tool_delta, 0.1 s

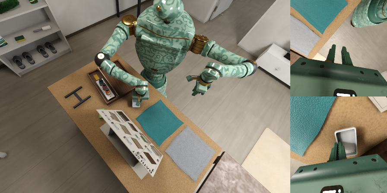R 48 907 432, 0 100 -1, -100 0 -4, 3. L 370 693 406, 0 100 0, 28 -1 96, 20. Base. Camera 1745, 9 88 46, 100 -10 0

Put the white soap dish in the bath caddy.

R498503467500500500497 L500500500 B500500500
